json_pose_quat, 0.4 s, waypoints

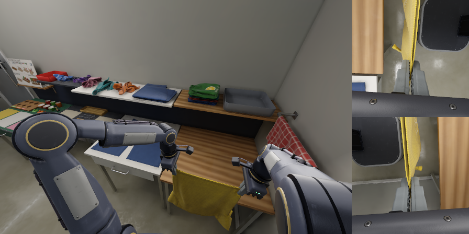R 370 -156 1071, -5 18 -98, 100 0 -5, 3. L 371 131 1072, -5 -18 -98, -100 1 5, 3. Base. Head 17 36. Camera 56 27 1624, 78 24 -58, 30 -95 0
{"right": {"position": [0.370, -0.156, 1.071], "rotation": [0.081, -0.704, -0.704, -0.044], "gripper": 0.003}, "left": {"position": [0.371, 0.131, 1.072], "rotation": [0.080, 0.701, -0.708, 0.045], "gripper": 0.003}, "base": [0.000, 0.000, 0.000], "head": [0.302, 0.620]}

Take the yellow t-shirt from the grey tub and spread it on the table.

{"right": {"position": [0.370, -0.156, 0.976], "rotation": [0.082, -0.704, -0.704, -0.043], "gripper": 0.000}, "left": {"position": [0.371, 0.131, 0.976], "gripper": 0.004}}
